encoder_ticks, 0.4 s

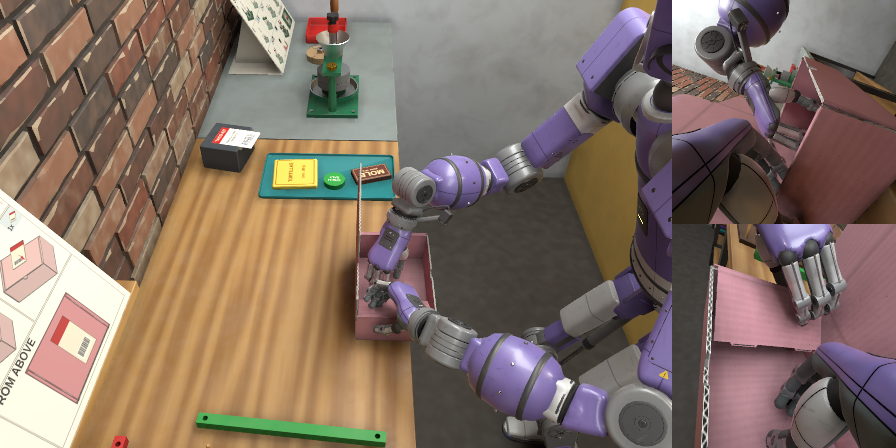R joints 49 12 -31 91 34 -79 -20, 492 -30 800, -8 -10 -99, 60 79 -13, 23, tips 15 28 124, 21 66 125, 4 66 125, -12 66 122. L joints 45 44 -43 97 91 -27 -88, 523 98 844, 62 -24 -74, -4 94 -34, 35, tips 15 -17 124, 21 -69 125, 4 -64 126, -12 -73 122. Torso joints 453. Base. Camera 566 803 1752, 4 -73 -69, -100 -5 -1
2601,2185,1694,3085,2433,1154,1817,23,15,28,124,21,66,125,4,66,125,-12,66,122,2563,2549,1558,3157,3087,1743,1043,35,15,-17,124,21,-69,125,4,-64,126,-12,-73,122,453,0,0,2048

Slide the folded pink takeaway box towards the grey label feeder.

2600,2184,1689,3074,2428,1158,1814,30,14,28,125,22,80,128,4,66,125,-12,66,122,2601,2544,1502,3161,2873,1718,1201,23,16,-25,123,21,-66,125,4,-60,125,-12,-61,122,452,0,0,2048
